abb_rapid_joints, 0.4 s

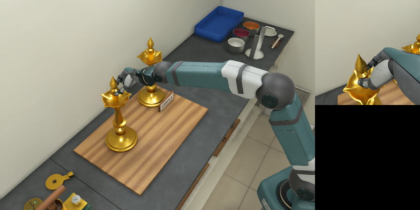R joints 59 28 82 15 59, 461 -607 323, 69 -15 -71, -22 -98 0, 18, tips 15 23 125, 15 67 126, 6 45 62. Torso joints 638. Base. Camera 685 193 1045, -32 -63 -71, -89 45 0
MoveAbsJ [59.5,27.5,82.4,14.6,59.0], vmax, fine, tool0;
g_MoveTo 17.7;
Set_thumb [15.0,23.3,124.6];
Set_index [15.2,67.2,125.9];
Set_middle [6.4,44.8,62.5];
Set_torso [638.3];
Set_base [0.0,0.0,0.0];

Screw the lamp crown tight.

MoveAbsJ [60.1,22.4,95.4,-3.3,70.0], vmax, fine, tool0;
g_MoveTo 31.7;
Set_thumb [14.6,14.3,124.5];
Set_index [15.1,79.8,125.9];
Set_middle [6.4,42.4,71.1];
